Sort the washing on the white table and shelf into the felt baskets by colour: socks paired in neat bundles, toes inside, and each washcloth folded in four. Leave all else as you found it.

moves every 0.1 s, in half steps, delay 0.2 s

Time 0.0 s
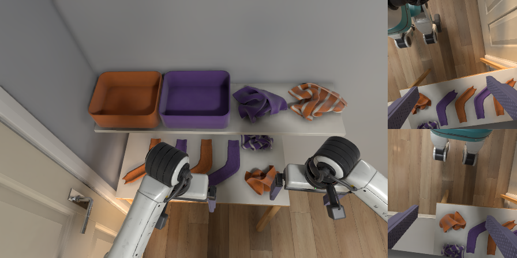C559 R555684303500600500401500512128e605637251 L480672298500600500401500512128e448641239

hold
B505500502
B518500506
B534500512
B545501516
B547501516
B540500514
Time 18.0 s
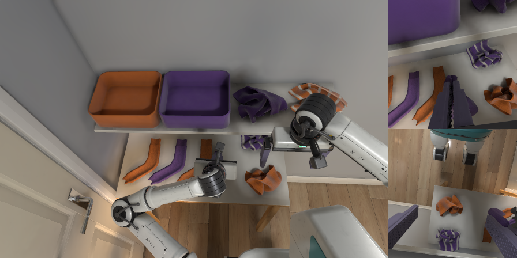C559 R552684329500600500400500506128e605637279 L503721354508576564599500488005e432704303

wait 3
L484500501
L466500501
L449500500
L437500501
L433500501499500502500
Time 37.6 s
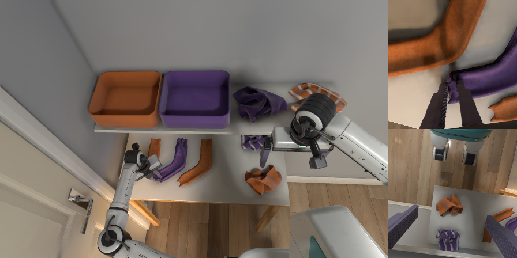C559 R552684329500600500400500506128e605638279 L433791361514599507587484548017e419717282

hold
L500502500500500500497
hold
L500500500500500500497
hold
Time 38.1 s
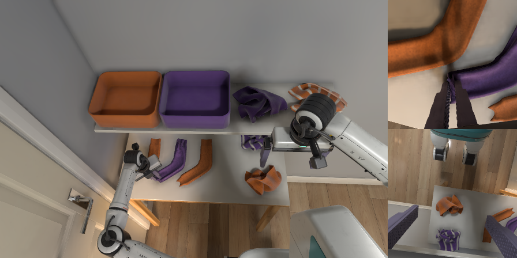C559 R552684329500600500400500506128e605638279 L432791361514599508587484548011e419717282

L500502500500500500497
hold
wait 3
L502494501502498501508
L505486503504496502500
L509478504505494503500
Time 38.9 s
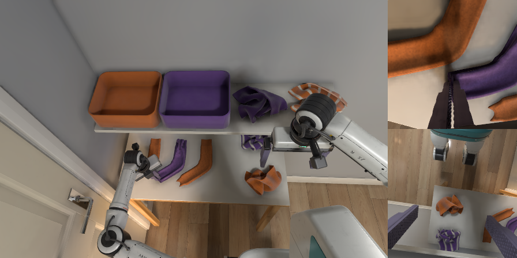C559 R552684329500600500400500506128e605638279 L433791361514599508586484548005e419717281

L511472505507492503500
L514474507509490504500
L520478510509488504500
L521480512508486506500
L522482515507486508500
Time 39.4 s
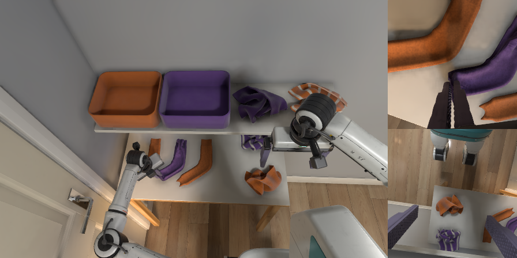C559 R552684329500600500400500506128e605638279 L436785363509598515583484553006e417715278

L523486516507486508500
L523490516507484508500
L523496518507482508500
L522500519506482510500
L520504519506484512500e512504526
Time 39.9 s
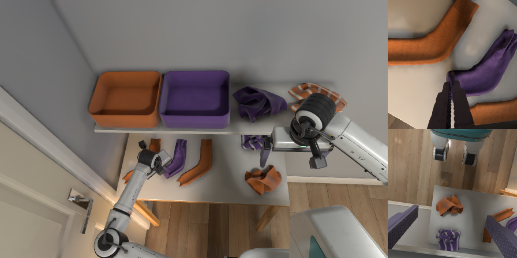C559 R552684329500600500400500506128e605638279 L442781367499597523576486564006e419716281

L517508519504484511500e516504532
L517512519502484510500
L515514519499486511500
L513516515496488509500
L511514514495490506500
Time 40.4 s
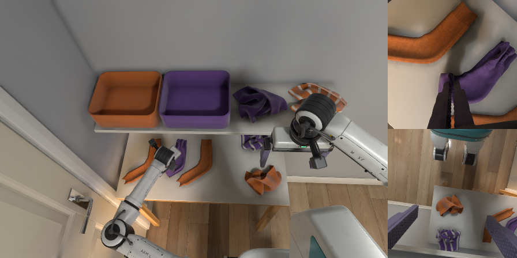C559 R552684329500600500400500506128e605637279 L447783372486596525566491574006e423718290

L508512511496494505500
L505508507497496505500
L503504504
hold
hold
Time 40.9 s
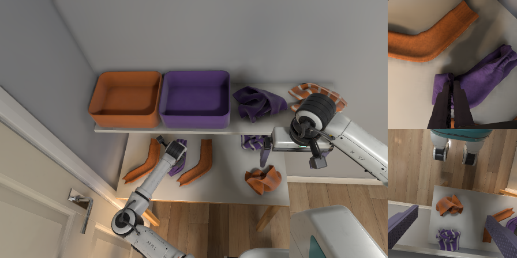C559 R552684329500600500400500506128e605637279 L450786375478595520561497579006e428720296

hold
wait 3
L510506511505496503500
L518510522509492504500
L515506516
hold
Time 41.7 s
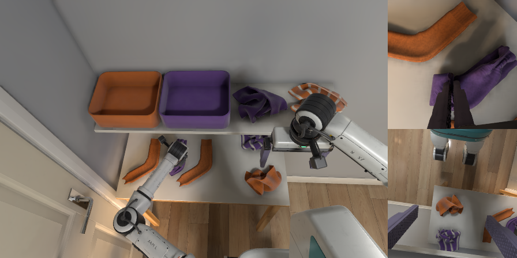C559 R552684329500600500400500506128e605637279 L451787378476594523559495581006e429721298

L500500500
hold
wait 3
L500500500502500501520
hold
hold
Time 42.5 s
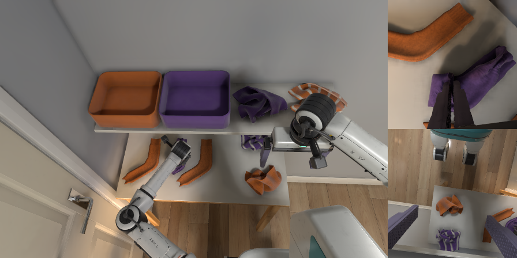C559 R552684329500600500400500506128e605637279 L452787378476594524558495581006e430721298

hold
hold
hold
hold
hold
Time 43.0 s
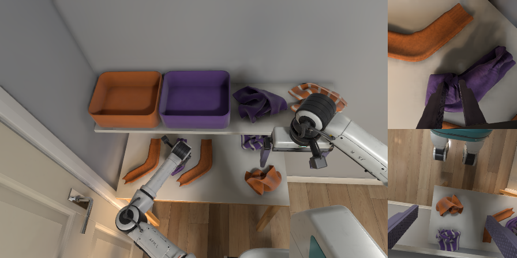C559 R552684329500600500400500506128e605637279 L452787378475594524558495581026e429721298

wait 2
L504500506505500498500
L509500513512502494503
L513498520519504493500
L516496523523504493506
L519492529522504491500
L519486529520504490511
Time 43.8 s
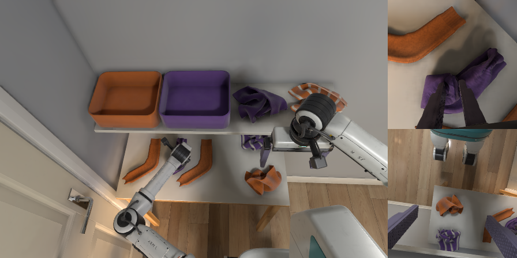C559 R552684329500600500400500506128e605637279 L455787382480591537560482578027e427722295

L512476517518504491500
L503468504512502493504
L499466497512502494500
L499470497509502495503
L497476496506502496500
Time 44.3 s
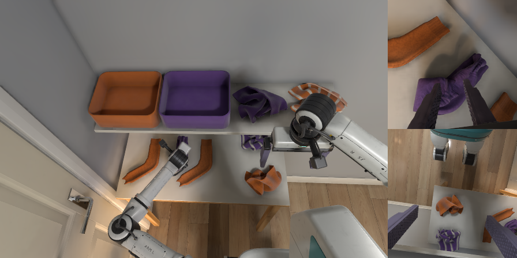C559 R552684329500600500400500506128e605637279 L457780386488585551560465572042e424720289

L498482499506502496500
hold
hold
L500500500
hold
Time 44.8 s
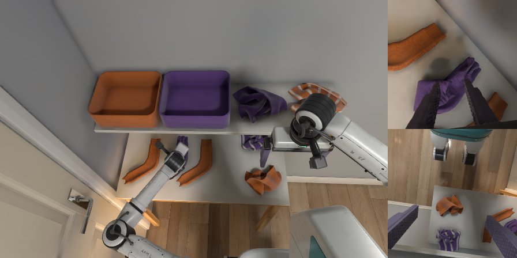C559 R552684329500600500400500506128e605637279 L457776386491583554560461570045e422719286

hold
L500500496 B501500500
L498500490 B504500500
L498500486 B507500500
L500502482 B509500500
L498502477 B511500500
L500500473 B513500500
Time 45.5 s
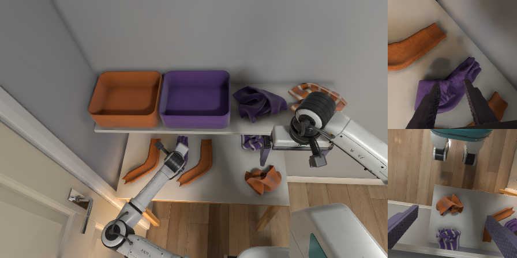C559 R552684331500600500400500506128e605637282 L457776385491583554560461570045e421718287

L498500472 B514500500
L498500472 B515500500
L497500474 B514500500
L501500476 B513500500
L500500478 B511500500
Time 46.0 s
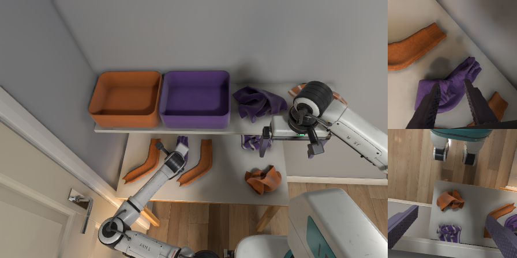C559 R553684338500600500400500506128e605637290 L457776385490583555560461570045e418716288

L498500481 B509500500
L497500488 B507500500
L499500493 B504500500
hold
L501500498
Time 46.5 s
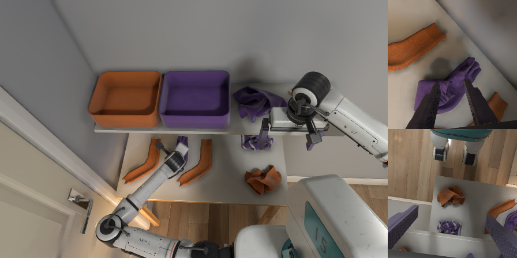C559 R553684343500600500400500506128e606637294 L457776386491583554560461570045e417715290

hold
hold
hold
R500502500 L500498500
R500508500e500508500 Le500506500
R500516500e500518500 Le498514499
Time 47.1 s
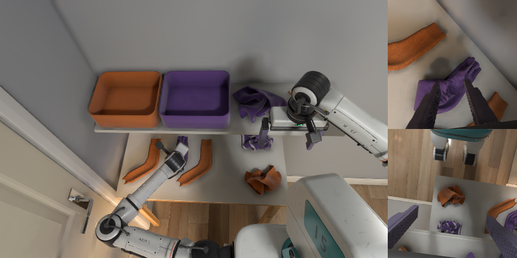C559 R553684343500600500400500506128e606637294 L457776385491583554560461570045e417715290

R500522500e500524500 Le498518499
R500528500e500528500 Le500522500
R500532500e500534500 Le500528500
R500536500e500538500 Le500530500
R500538500e500540500 Le499532502
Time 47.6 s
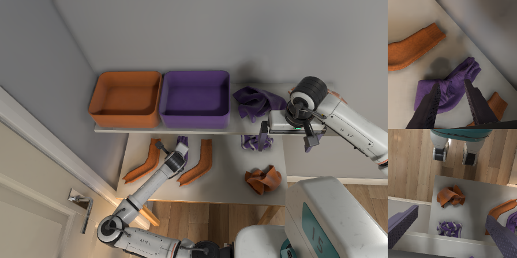C559 R553690343500600500400500506128e606644294 L457776385491583554560461570045e417720289

R500538500e500540500 Le501534503
R500536500e498538499 Le501532503
R500534500e498536499 Le500530504
R500532500e500532500 Le500528504
R500526500e500526500 Le500524504
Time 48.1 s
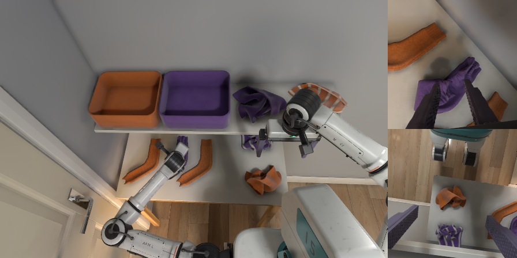C559 R553701343500600500400500506128e606655294 L457776385491583554560461570045e417729290

R500520500e500520500 L500502500e501518503
R500514500e500514500 Le501512503
hold
R500502500
hold
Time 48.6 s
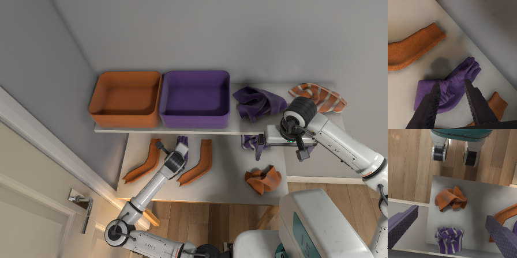C559 R553706343500600500400500506128e606660294 L457776385491583554560461570045e417733291

hold
hold
L499504506500494504500
L499506515500488509500
L502506523501484512500
L502508528502480514500
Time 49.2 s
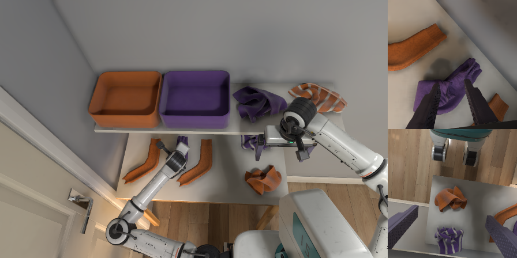C559 R553706343500600500400500506128e606660294 L457777387485583554558463573045e419735295

L501508530501476516500
L501508530501476516500
L501506530501478516500
L503508530498478514500
L505510531492478507500
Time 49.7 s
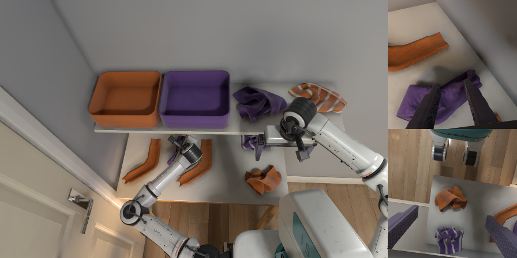C559 R553706343500600500400500506128e606660294 L457779395463579549546470583045e428739311

L506514534486478502500
L506514534483480498500
L508514533482482496500
L508512530484482497500e554484544
L506510525487484498500e547478536
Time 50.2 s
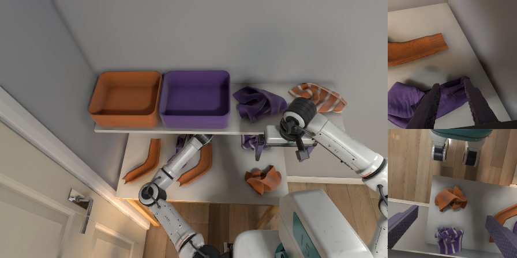C559 R553706343500600500400500506128e606660294 L459782404453584529528483594045e444740327

L504506520491488500500e540482528
L502506514494492499500
L503504508496496498500
L501500503
hold
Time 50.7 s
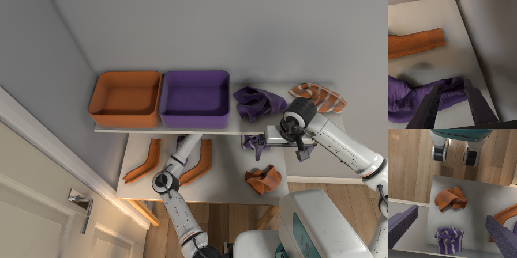C559 R553706343500600500400500506128e606660294 L460784409452586516518492598045e454736334

hold
L499504502499498497500
L499508502495498493500
L499510502492498489500
L499512502491496487500
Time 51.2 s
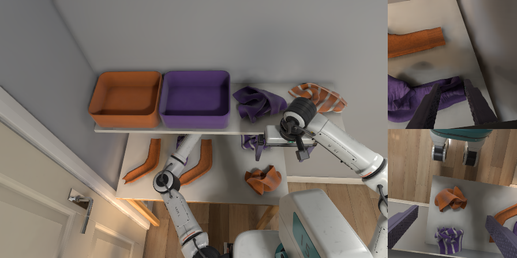C559 R553707343500600500400500506128e606660294 L460785409454588514517493598045e455736335

L501512503491496487500
L501512503491496487500
L499512502489496486500
L500514500489496486500
L500512500493496488500
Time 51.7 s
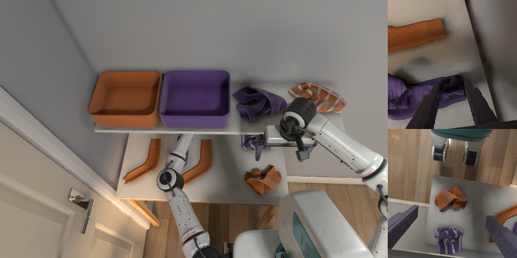C559 R553706343500600500400500506128e606660294 L460788410466594503513501599045e459735337

L501510503494496488500
L499506502495498491500
L502506501496498494500
hold
hold
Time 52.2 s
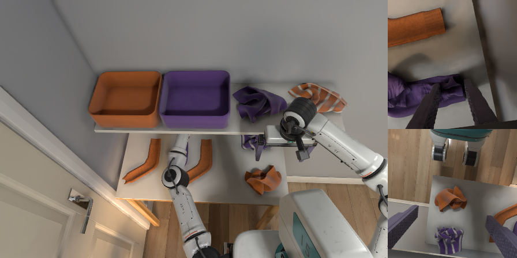C559 R553706343500600500400500506128e606660294 L460791410475597497510506599045e463734339

hold
L499502497497500501493
L497502492497500501485
L498502490497500501500
L498502490497500501490
